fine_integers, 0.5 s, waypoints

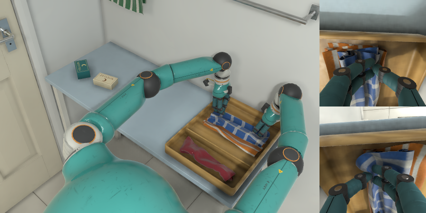R 704 -57 33, 1 26 -97, -100 0 -1, 0, tips 0 -9 147, 12 6 147, -12 6 147. L 698 115 39, 3 -14 -99, 100 0 3, 0, tips 0 8 147, 12 -4 148, -12 -3 148. Base. Camera -214 -327 966, 56 48 -68, 66 -75 1
70413,-5732,3332,-20725,20768,2612,0,0,-897,14701,1152,621,14748,-1151,582,14729,69752,11530,3927,21356,21333,-1198,0,0,788,14661,1152,-445,14784,-1151,-335,14757,0,0,0

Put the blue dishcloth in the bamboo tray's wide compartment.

69701,-5616,5544,-20820,20798,2028,0,0,844,13789,1151,-778,14147,-1152,-628,14121,69054,11522,6011,21322,21256,-809,0,0,-913,13761,1152,956,14084,-1151,965,14057,-19,0,0
